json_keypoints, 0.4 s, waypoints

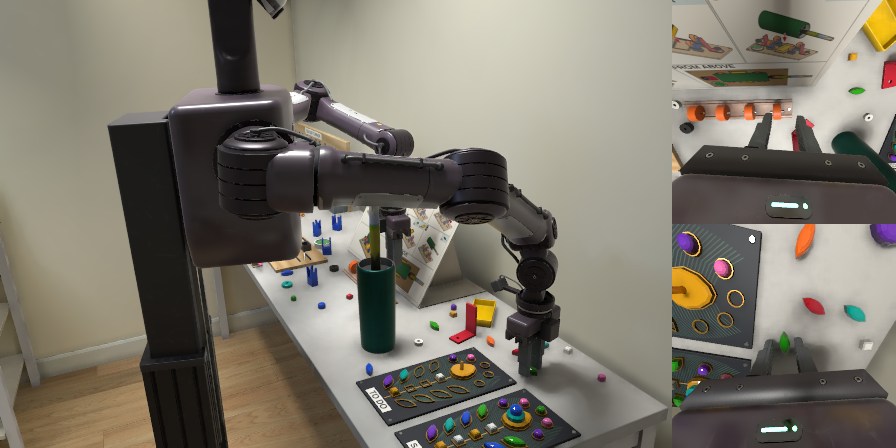R 565 -83 817, 0 0 -100, 86 51 0, 29. L 378 277 918, 0 0 -100, 15 -99 0, 34. Base. Camera 96 -957 1460, 11 94 -33, 99 -13 -5
{"right": {"points": [564.9, -82.9, 937.0, 543.7, -95.7, 817.1, 586.0, -71.0, 817.0]}, "left": {"points": [378.3, 277.8, 1037.8, 382.2, 250.5, 917.9, 374.4, 303.9, 917.6]}, "base": [0.0, 0.0, 0.000]}

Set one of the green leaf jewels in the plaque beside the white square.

{"right": {"points": [564.8, -82.3, 936.6, 556.5, -87.7, 816.6, 573.8, -77.6, 816.6]}, "left": {"points": [378.0, 278.1, 1037.8, 382.0, 250.7, 917.9, 374.1, 304.1, 917.6]}, "base": [0.0, 0.1, 0.000]}
